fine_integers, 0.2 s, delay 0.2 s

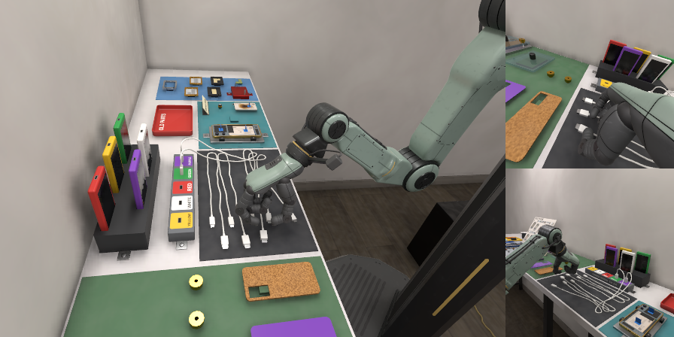R 322 439 31, -24 24 -94, 75 66 -3, 12, tips 23 34 129, 23 78 130, 8 52 90, -13 48 80. Base. Camera 107 832 532, 44 -66 -61, -79 -61 9
32155,43926,3098,-11595,-25610,-1693,1163,2260,3433,12914,2337,7806,13036,810,5205,8962,-1328,4816,7968,0,0,0

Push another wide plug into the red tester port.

32124,43912,2413,-11582,-25528,-1652,1149,2267,3375,12922,2338,7785,13031,809,5212,8979,-1328,4856,7925,-15,0,4
